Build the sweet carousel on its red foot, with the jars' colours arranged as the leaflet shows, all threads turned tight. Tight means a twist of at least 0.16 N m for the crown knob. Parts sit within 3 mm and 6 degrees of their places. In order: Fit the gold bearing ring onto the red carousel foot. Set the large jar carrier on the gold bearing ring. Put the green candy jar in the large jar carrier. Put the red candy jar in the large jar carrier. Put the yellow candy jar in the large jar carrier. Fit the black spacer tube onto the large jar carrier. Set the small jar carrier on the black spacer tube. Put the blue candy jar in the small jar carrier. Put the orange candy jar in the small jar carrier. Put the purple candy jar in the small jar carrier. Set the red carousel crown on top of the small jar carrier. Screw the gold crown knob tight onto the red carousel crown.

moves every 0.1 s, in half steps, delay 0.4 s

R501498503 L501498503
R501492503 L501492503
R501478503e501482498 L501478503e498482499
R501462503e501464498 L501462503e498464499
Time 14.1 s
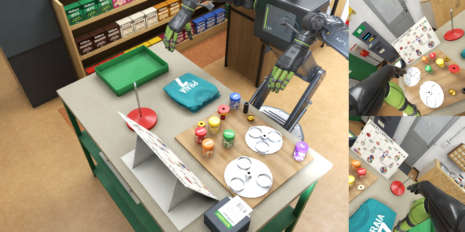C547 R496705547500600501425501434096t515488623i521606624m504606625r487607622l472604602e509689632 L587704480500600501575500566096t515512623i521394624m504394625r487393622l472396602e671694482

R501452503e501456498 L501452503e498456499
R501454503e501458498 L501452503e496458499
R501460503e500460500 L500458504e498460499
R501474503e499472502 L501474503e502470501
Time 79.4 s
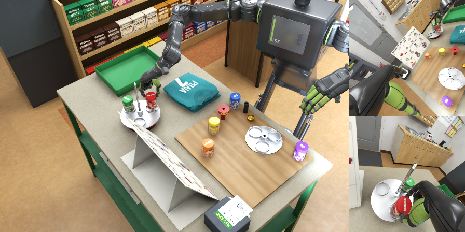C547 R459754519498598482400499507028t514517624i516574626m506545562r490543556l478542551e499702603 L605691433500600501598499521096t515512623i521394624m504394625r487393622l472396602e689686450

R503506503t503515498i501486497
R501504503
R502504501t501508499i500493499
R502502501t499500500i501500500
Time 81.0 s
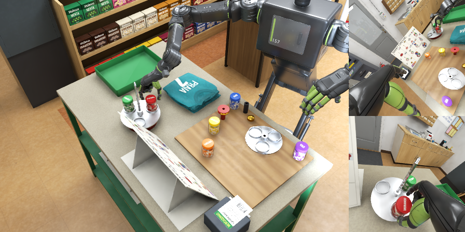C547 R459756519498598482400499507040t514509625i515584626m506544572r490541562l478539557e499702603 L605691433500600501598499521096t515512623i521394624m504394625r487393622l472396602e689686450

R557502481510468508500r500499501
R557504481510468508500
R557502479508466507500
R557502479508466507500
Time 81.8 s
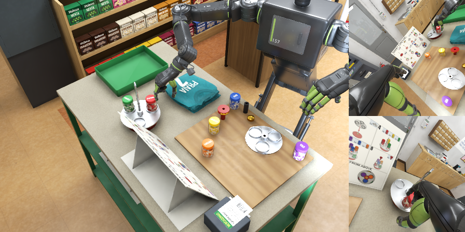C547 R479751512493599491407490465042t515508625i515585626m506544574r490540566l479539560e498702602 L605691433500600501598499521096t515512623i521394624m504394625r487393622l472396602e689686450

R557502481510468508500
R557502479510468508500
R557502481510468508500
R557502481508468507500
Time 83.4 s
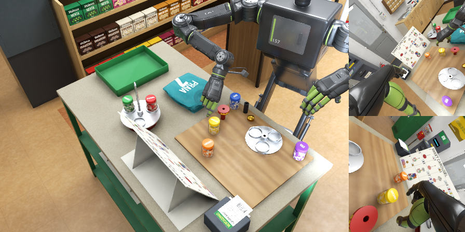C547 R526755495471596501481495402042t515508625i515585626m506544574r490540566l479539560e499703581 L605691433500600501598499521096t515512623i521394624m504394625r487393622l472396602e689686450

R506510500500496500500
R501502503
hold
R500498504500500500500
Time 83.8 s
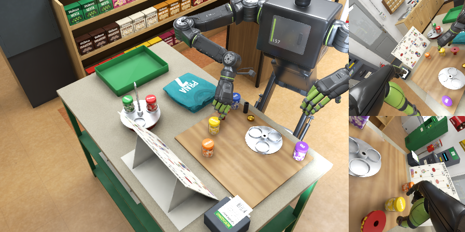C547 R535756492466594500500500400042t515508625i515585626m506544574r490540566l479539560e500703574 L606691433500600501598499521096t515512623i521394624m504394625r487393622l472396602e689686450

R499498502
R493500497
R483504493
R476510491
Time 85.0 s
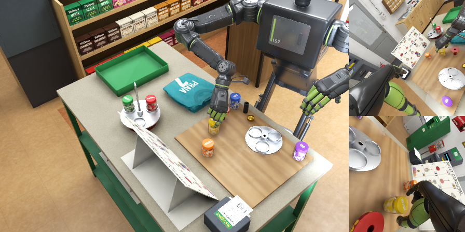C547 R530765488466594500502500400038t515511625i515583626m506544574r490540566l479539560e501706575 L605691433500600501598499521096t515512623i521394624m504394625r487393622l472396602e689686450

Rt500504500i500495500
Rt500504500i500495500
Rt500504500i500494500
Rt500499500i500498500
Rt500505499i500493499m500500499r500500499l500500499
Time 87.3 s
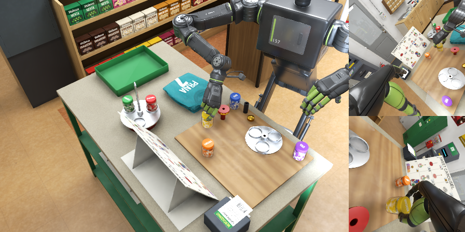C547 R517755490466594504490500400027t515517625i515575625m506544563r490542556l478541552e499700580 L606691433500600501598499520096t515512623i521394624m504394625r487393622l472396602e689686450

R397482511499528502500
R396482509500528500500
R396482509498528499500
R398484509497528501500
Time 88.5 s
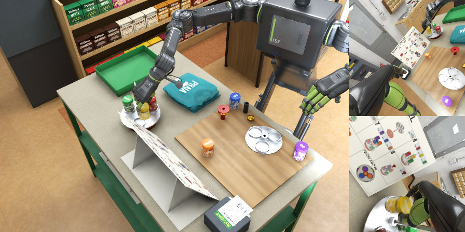C547 R449748495475594523434501425028t515517625i515575625m506545562r490543556l478541551e499696576 L605691433500600501598499521096t515512623i521394624m504394625r487393622l472396602e689686450

R504500501499500502500
hold
Rt500515497l500501500
R502498501
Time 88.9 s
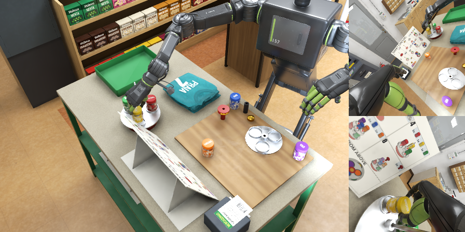C547 R445753496476594524431500428028t515517625i515575625m506545562r490543556l478541551e500698574 L605691433500600501598499521096t515512623i521394624m504394625r487393622l472396602e689686450

R501500498503500499500
R501504496
R503506497
R502506501
R501506503
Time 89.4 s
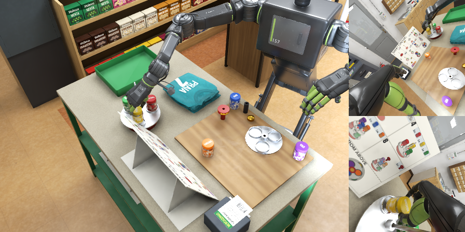C547 R445753496475594524431500428028t515517624i515575625m506545562r490543556l478542551e500698574 L605691433500600501598499521096t515512623i521394624m504394625r487393622l472396602e689686450

R501506503
R501508503
R501508503
R504506501
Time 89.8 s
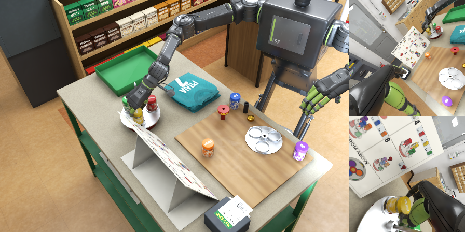C547 R445755495476594525431501428028t515517624i515575625m506545562r490543556l478542551e500699573 L605691433500600501598499521096t515512623i521394624m504394625r487393622l472396602e689686450

R504504501t500508499i501493499
R501502503t500499500i500499500
R501500503t500498500i500502500
Rt500496500i500504500
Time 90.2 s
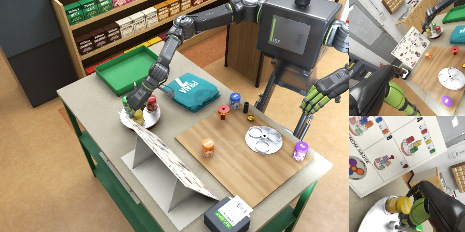C547 R445757495476594525431501428028t515517624i515575625m506545562r490543556l478542551e500700572 L605691433500600501598499521096t515512623i521394624m504394625r487393622l472396602e689686450

R501500503t500493500i500508500m500499503r500499502l500499501
Ri500508500m500498507r500496504l501498505
Rt500497500i500504500m500498507r500499505l500499503
Rt501499500m500499507r500499503l501498505
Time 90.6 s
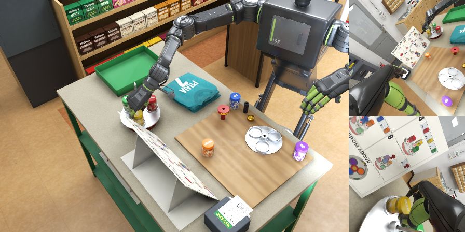C547 R445758495476594525431501428031t514515624i515577625m506545562r490543556l478542551e500700572 L605691433500600501598499521096t515512623i521394624m504394625r487393622l472396602e689686450

Rt501500500m500501505r500501504l500500503
R504496501m500501504
Rr500501503l500500502
Rr500500502
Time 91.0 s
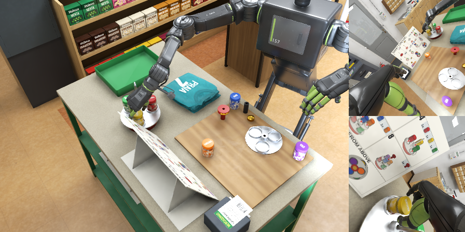C547 R445758495476594525431501428039t514509624i515584625m506543569r490541560l478541554e500700572 L605691433500600501598499521096t515512623i521394624m504394625r487393622l472396602e689686450

hold
Rr500499501l501500501
R501494503r500499501
R504486500
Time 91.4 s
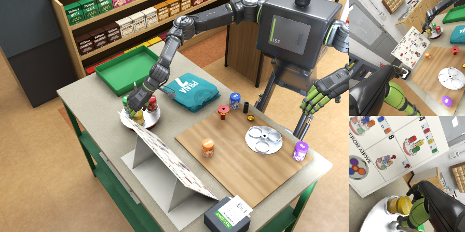C547 R445758495476594525431501428040t515509624i515584625m506544574r490542564l478540558e500700572 L605691433500600501598499521096t515512623i521394624m504394625r487393622l472396602e689686450

R510474495501500498500t500506500i501494500r500499501l500499501
R531460491501498498500t500502500i501498500r500500501
R555454485499494497500t500507500i501494500m500500499r500500499l500500499
R580468488499488497500t500508500i500495500m500500501r499500500l501500500
R597492495500484496500t500504500r500500501
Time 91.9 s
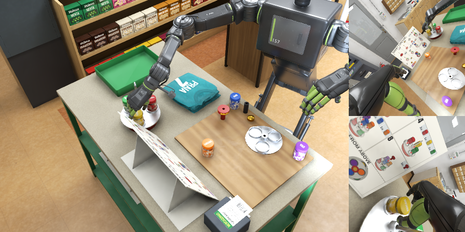C547 R446755494476594525431502428038t515510624i515583625m506544574r490540566l479539559e500699572 L605691433500600501598499521096t515512623i521394624m504394625r487393622l472396602e689686450

R605504496498484495500t500503500i500495500m500500501r500500501l500500501
R605506496498484495500t500503500i500496500
R603506495500484496500t500504499i500495499m500500499r500500499l500500499
R605508496500482494500t500503500i500499500r500500499l500500499
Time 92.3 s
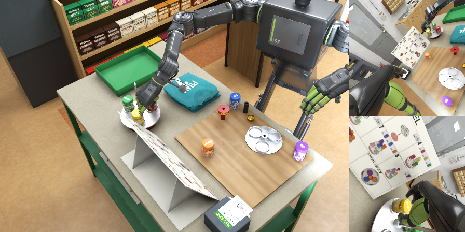C547 R460749492476594523436502423028t515517624i515577625m506544574r490540565l479539559e499696575 L605691433500600501598499521096t515512623i521394624m504394625r487393622l472396602e689686450

R605508496498482493500t500504500i500496500
R605506496498484495500t500498500i500502500r500500501
R605506494500484496500t500499500i500501500m500500501r500500501
R603506495500482494500l500500501
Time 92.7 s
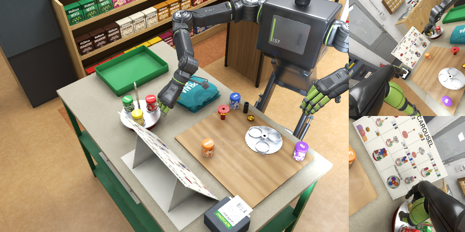C547 R485751490477596518448503415021t515521624i516571625m506544574r490540566l479539559e499697579 L605691433500600501598499521096t515512623i521394624m504394625r487393622l472396602e689686450

R605506496498482493500
R605506496498484495500
R603506495498484495500
R602508497500482496500
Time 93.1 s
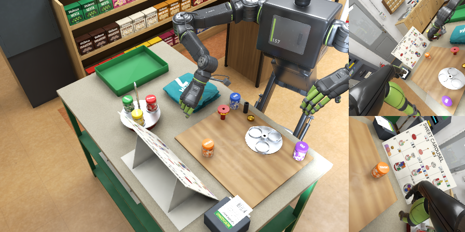C547 R508753488478597514460504409022t515521624i516572625m507543574r490540566l478539559e499698576 L605691433500600501598499521096t515512623i521394624m504394625r487393622l472396602e689686450

R602508497500482496500
R603506495498484495500
R603506495498484495500
R602506497498482495500
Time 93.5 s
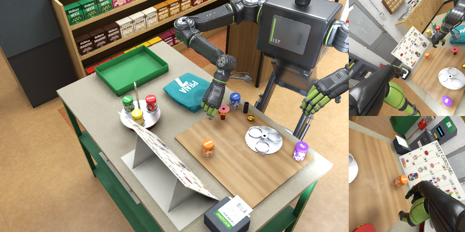C547 R532754487480597510472504404022t515521624i516572625m507543575r490540566l478539560e502701568 L605691433500600501598499521096t515512623i521394624m504394625r487393622l472396602e689686450

R602506497498484495500
R602504497500484494500
R603506495500482496500
R603506495498482495500
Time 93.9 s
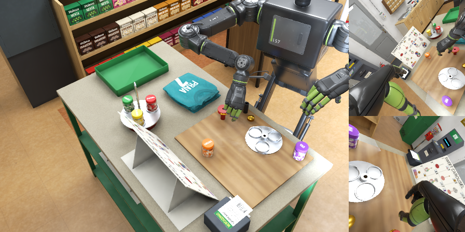C547 R554756485482598506485503401022t515521624i516572625m507543575r490540566l478539560e507704556 L606691433500600501598499521096t515512623i521394624m504394625r487393622l472396602e689686450

R604506498498484495500
R602506497498484495500
R602506497498482495500
R600506496498482495500
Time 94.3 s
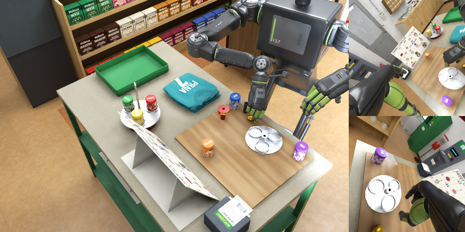C547 R577758484485599503498503400022t515521624i516572625m507543575r490540566l478539560e516707543 L606691433500600501598499521096t515512623i521394624m504394625r487393622l472396602e689686450

R594504496498484495500
R585504497498486495500e558520467
R560502500500490496500e543532483
R536500501499494497500e530536495
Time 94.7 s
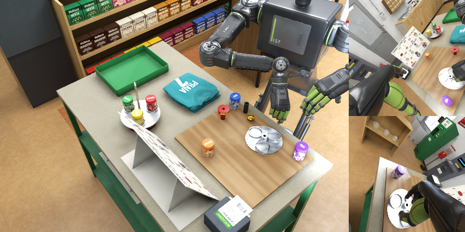C547 R600759482488599500511501401022t515521624i516572625m507543575r490540566l478539560e529710532 L606691433500600501598499521096t515512623i521394624m504394625r487393622l472396602e689686450

R514500501e515524499
R504498501
hold
hold
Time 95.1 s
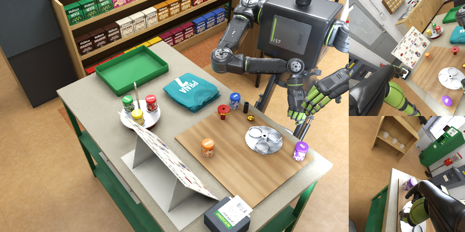C547 R614760481491600499518501402022t515521624i516572625m507543575r490540566l478539560e538714527 L606691433500600501598499521096t515512623i521394624m504394625r487393622l472396602e689686450

hold
hold
R499498504
hold
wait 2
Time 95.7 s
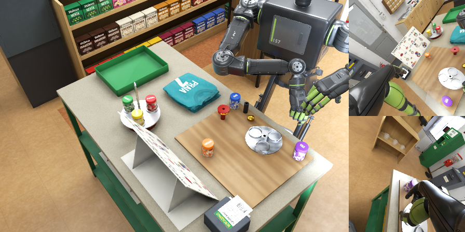C547 R615760481491600499519500402022t515521624i516572625m507543575r490540566l478539560e540717527 L606691433500600501598499521096t515512623i521394624m504394625r487393622l472396602e689686450

B500497496
B498490483
R496498505 B496480467
B495470451
B494463441
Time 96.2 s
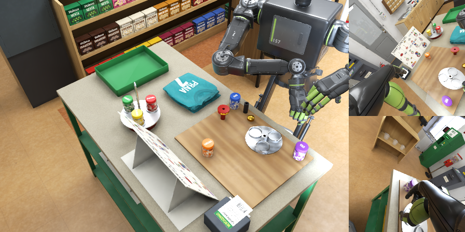C547 R614761481491600499518500402022t515521624i516572625m507543575r490540566l478539560e539717528 L605691433500600502598500520096t515512623i521394624m504394625r487393622l472396602e688686450

B492459435
B492460436
B493464442
B495471453
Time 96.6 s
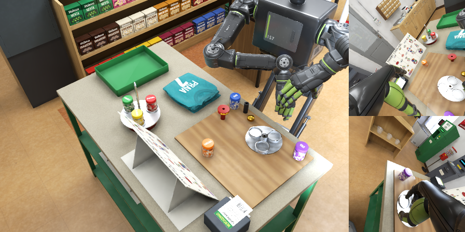C547 R595761493491600500505500400022t515521624i516572625m507543575r490540566l478539560e526717550 L579691447500600502600500507096t515512623i521394624m504394625r487393622l472396602e663685452

B497480468
B498491485
hold
hold
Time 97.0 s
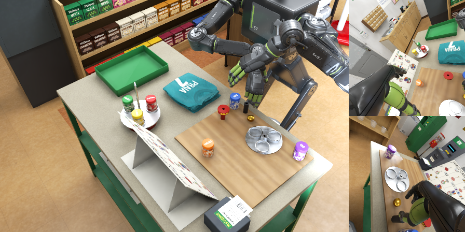C547 R574760511491600501489500401022t515521624i516572625m507543575r490540566l478539560e517717573 L551691468501600501600499490096t515512623i521394624m504394625r487393622l472396602e639686458

hold
hold
hold
hold
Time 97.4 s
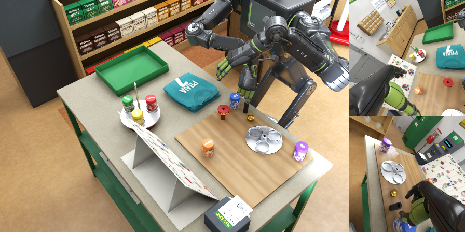C547 R570761515491600502485500401022t515521624i516572625m507543575r490540566l478539560e514717584 L545691473501600501599499486096t515512623i521394624m504394625r487393622l472396602e629686461

hold
hold
R501508503
R500520504
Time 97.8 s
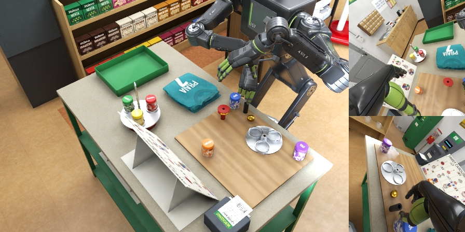C547 R569760516491600502485500401022t515521624i516572625m507543575r490540566l478539560e514717584 L544691474501600501599499486096t515512623i521394624m504394625r487393622l472396602e629686461

R498530506
R498534506t500505500i500496500e506532511
R499530504e509540514
R499522502e508534512 L500498504
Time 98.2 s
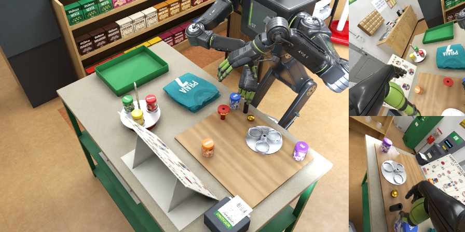C547 R569763516491600502485500401022t515521624i516572625m507543575r490540566l478539560e514718585 L545691473501600501599500486096t515512623i521394624m504394625r487393622l472396602e629686461

R502510501t500504500i500496500e507518505
R501502503500498500500i499496500
R501498503t499503500i499496500
Rt500504500i500496500
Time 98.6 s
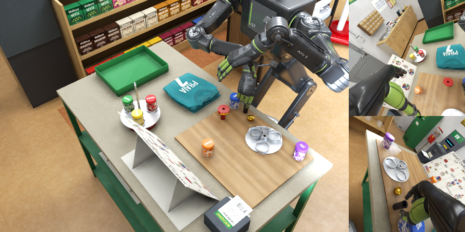C547 R569770516491600502485500401016t515525624i516569625m507543575r490540566l478539560e516725587 L544691473501600501599499486096t515512623i521394624m504394625r487393622l472396602e629686461

Rt500504500i501495500
Rt500504500i501495500
Rt500503499i500496499m500500499r500500499l501500499
Rt501508497i501492497m500500497r500500497l501500498
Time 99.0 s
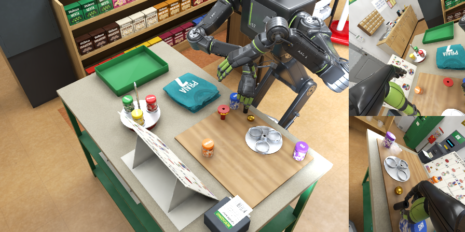C547 R569770516491600502486500401011t515528624i515565625m507543575r490540566l478539560e516725588 L544691473501600501599499486096t515512623i521394624m504394625r487393622l472396602e629686461

R501496503t501513495i502487495l501500497
R501488503t501514496m500500497r500500497
R501476503i502488496m500500497r500500497l501500497
R501456503m500500497r500500497
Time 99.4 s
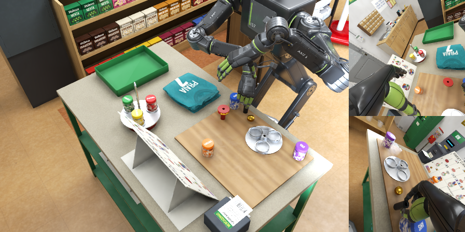C547 R569770516491600502486500401009t515530624i515563625m507544574r490540565l479539559e516725588 L544691473501600501599499486096t515512623i521394624m504394625r487393622l472396602e629686461

R501438503m500500497r500500497l501500498
R501430503t502514496m500500497r500500497l500500498
R501432503
R500450504m500500497r500501497l500500498e492456486
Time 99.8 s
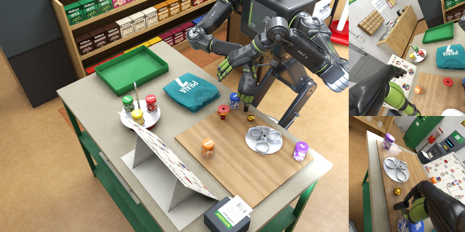C547 R569767516492600502485500401008t515530624i516562625m507544570r490540562l479539556e515724587 L544691473501600501599499486096t515512623i521394624m504394625r487393622l472396602e629686461

R500470504e493464491
R501484503t503513496m500500497l500501498e498482495
Re501494496
Rm500501498r499501499l500501499
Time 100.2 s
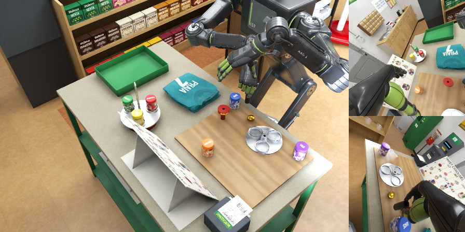C547 R569752516491600502485500401007t515531624i516562625m507544566r491540559l479539553e514714583 L545691473501600501599499486096t515512623i521394624m504394625r487393622l472396602e629686461

hold
B500501501
Rr500502499l500501499 B501505509
B502513524
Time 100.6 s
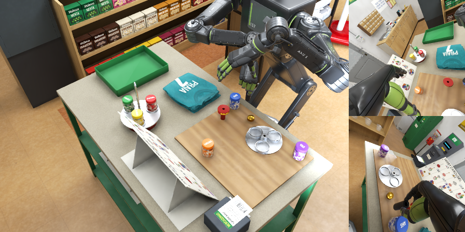C547 R569750516491600502485500401008t516531624i516562625m507544563r490541557l479540552e513711583 L544691473501600501599499486096t515512623i521394624m504394625r487393622l472396602e629686461

B502523541
B502530554
B502535563
B503537566
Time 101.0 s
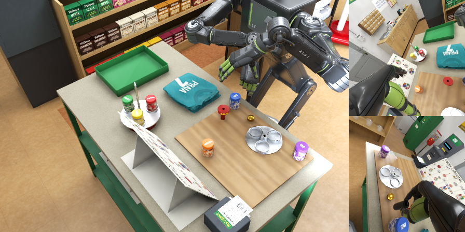C547 R572750513492600501489500401008t516531624i516562625m507545563r490543556l478541551e515711577 L549691470501600501599499490096t515512623i521394624m504394625r487393622l472396602e634686459

B503536564
B502533558
B502526546
R495496507498500499500 B502517532
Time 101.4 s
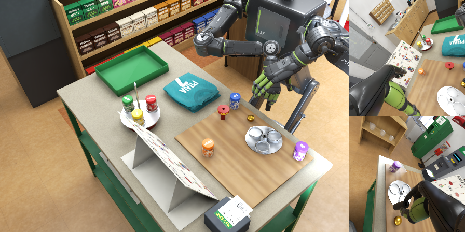C547 R595750494491600500507501400008t516531624i516562625m507545563r490543556l478541551e526711547 L581692447500600502600500508096t515512623i521394624m504394625r487393622l472396602e665686454

B501508516
hold
hold
R501498503
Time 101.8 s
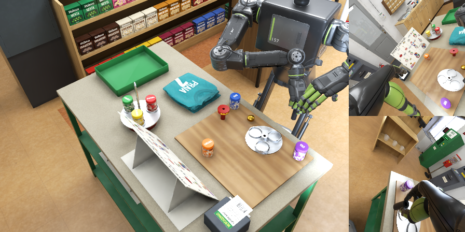C547 R616750483491600498522500402008t516531624i516562625m507545563r490543556l478541551e539711526 L608691434500600502597500522096t515512623i521394624m504394625r487393622l472396602e690686453

L507498498
hold
hold
hold
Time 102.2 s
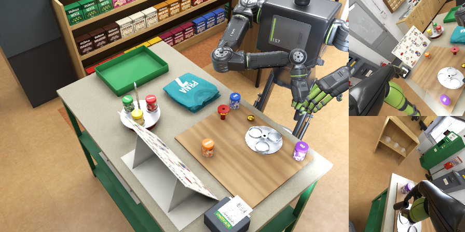C547 R615750483492600498522500402008t516531624i516562625m507545563r490543556l478541551e539711525 L607691435501600501597499523096t515512623i521394624m504394625r487393622l472396602e691686453

hold
R499486504e500476494
R499470504e497452490 L501498503
R487450506500504500500e485428494
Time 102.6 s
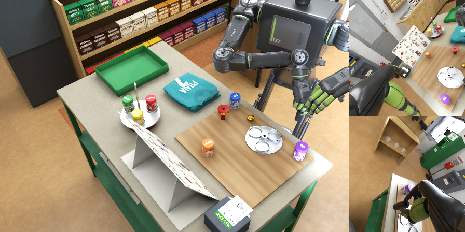C547 R616750483491600498522500402008t516531624i516562625m507545563r490543556l478541551e540711525 L609691434500600502597500523096t515512623i521394624m504394625r487393622l472396602e691686453

R466436510500510500500e475408503
R438442517500520500500e456420519
R415454520500526500500e446448535
R403462522500528500500e438474544
